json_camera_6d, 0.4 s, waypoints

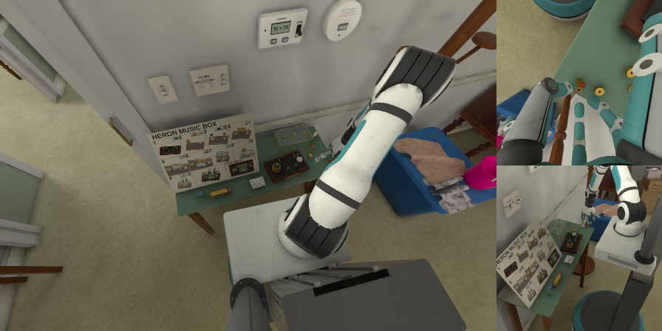R 443 -37 986, 0 48 88, 8 -88 48, 27, tips 0 -22 147, 113 -37 128, 13 17 147, -13 18 147, -113 -37 129. Camera 915, 0 -47 -88
{"arm": {"position": [0.443, -0.037, 0.986], "rotation": [-0.997, -0.068, 0.035, 0.076, -0.876, 0.475], "gripper": 0.027, "thumb": [0.000, -0.022, 0.147], "index": [0.113, -0.037, 0.128], "middle": [0.013, 0.017, 0.147], "ring": [-0.013, 0.018, 0.147], "little": [-0.113, -0.037, 0.129]}}

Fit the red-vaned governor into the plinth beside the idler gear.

{"arm": {"position": [0.442, -0.032, 0.995], "rotation": [-0.984, -0.156, 0.081, 0.175, -0.868, 0.465], "gripper": 0.027, "thumb": [0.000, -0.022, 0.147], "index": [0.113, -0.037, 0.129], "middle": [0.013, 0.017, 0.147], "ring": [-0.013, 0.018, 0.146], "little": [-0.114, -0.037, 0.128]}}
